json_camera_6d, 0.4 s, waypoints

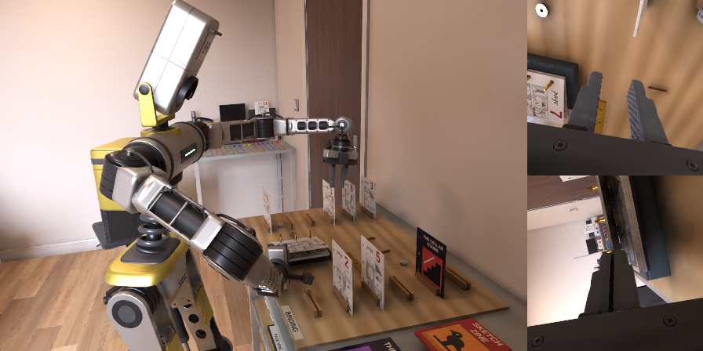R 64 232 1133, 24 -14 96, 8 99 13, 1. L 260 31 1367, -9 99 12, 99 7 14, 26. Base. Camera 604, -5 -96 -27
{"right": {"position": [0.064, 0.232, 1.133], "rotation": [0.969, -0.048, -0.244, 0.080, 0.989, 0.125], "gripper": 0.001}, "left": {"position": [0.260, 0.031, 1.367], "rotation": [-0.130, -0.130, 0.983, 0.988, 0.072, 0.140], "gripper": 0.026}, "base": [0.000, 0.000, 0.000]}

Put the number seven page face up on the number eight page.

{"right": {"position": [0.064, 0.231, 1.133], "rotation": [0.969, -0.049, -0.243, 0.081, 0.989, 0.124], "gripper": 0.000}, "left": {"position": [0.338, 0.007, 1.434], "rotation": [-0.195, -0.172, 0.966, 0.978, -0.106, 0.178], "gripper": 0.026}, "base": [0.000, 0.000, 0.000]}
